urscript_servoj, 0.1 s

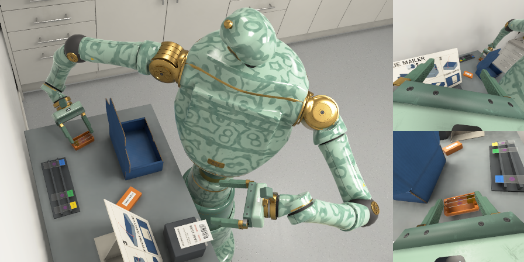R joints 1 82 -91 62 1 92 163, 115 -523 39, 44 73 -53, 85 -53 -2, 74. L joints 54 45 -42 122 -95 63 -46, 395 43 416, 9 -93 -35, -99 -7 -7, 110. Torso joints 482. Base. Camera 968 2 1435, -60 -7 -80, -30 94 15
servoj([0.0166, 1.4272, -1.5858, 1.0738, 0.0199, 1.6001, 2.8437]) # right
rq_move(83) # right
servoj([0.9442, 0.7904, -0.7272, 2.1309, -1.6555, 1.1007, -0.7950]) # left
rq_move(0) # left
set_torso([0.482])
set_base([0.000, 0.000, 0.0000])

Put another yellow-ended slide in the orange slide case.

servoj([0.0162, 1.4085, -1.5854, 1.0473, 0.0161, 1.6077, 2.8446]) # right
rq_move(92) # right
set_base([0.000, 0.000, 0.0002])
